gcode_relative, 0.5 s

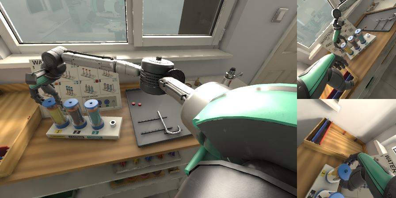R 651 -67 174, 0 -1 -100, 77 64 -1, 49, tips 14 15 124, 24 79 125, 6 78 125, -10 40 63, -21 39 56. L 496 154 261, -1 0 -100, -58 81 0, 50, tips 15 -14 124, 21 -79 125, 4 -79 125, -12 -80 122, -27 -82 109. Base. Head -45 37. Camera 93 -63 541, 52 -57 -64, -71 -70 5

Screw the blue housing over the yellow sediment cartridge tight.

T1 G91 G1 X-0.1 Y0.1 Z-0.4 A0.2 B-0.3 C-50.2 S34.1
T1 M100 (index) 0.0 -0.9 0.0
T1 M100 (ring) 0.2 0.8 -4.2
T1 M100 (little) -0.8 1.5 -3.5
T2 G91 G1 X0.0 Y0.0 Z0.0 A0.0 B0.0 C0.0 S50.2
